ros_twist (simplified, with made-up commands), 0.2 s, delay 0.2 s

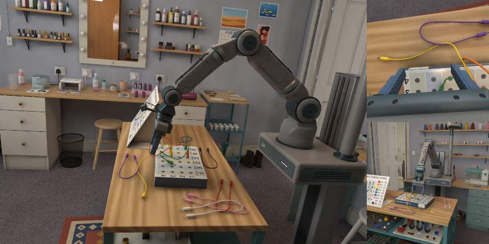R 675 -3 942, 25 -2 -97, -6 -100 1, 90. Base. Camera 774 1093 1393, -18 -94 -29, -98 16 9

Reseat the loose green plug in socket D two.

twist: {linear: {x: -0.043, y: -0.044, z: 0.019}, angular: {x: 0.12, y: 0.90, z: -0.25}}
gripper: {position: 0.023}
cmd_vel: {linear: {x: 0.000, y: 0.000}, angular: {z: 0.00}}
